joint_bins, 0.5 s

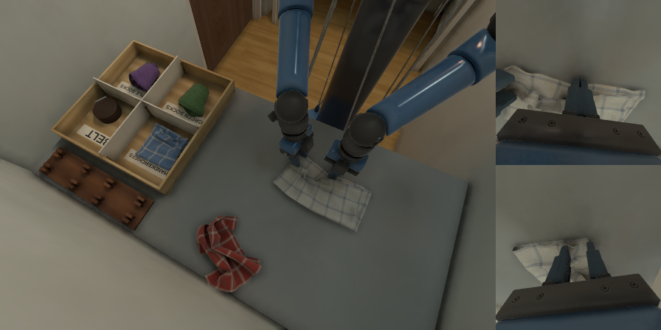R joints -26 -8 80 14 -63 -61, 336 -34 27, 4 27 -96, -99 15 0, 30. L joints -32 -10 81 -4 -65 32, 326 79 17, 12 0 -99, 3 100 0, 2. Torso joints 838. Base. Camera 664 9 731, -30 -22 -93, -50 86 -4

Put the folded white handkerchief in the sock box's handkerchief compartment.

130 117 155 124 105 113 89 128 128 128 128 128 128 0 128 128 128 128
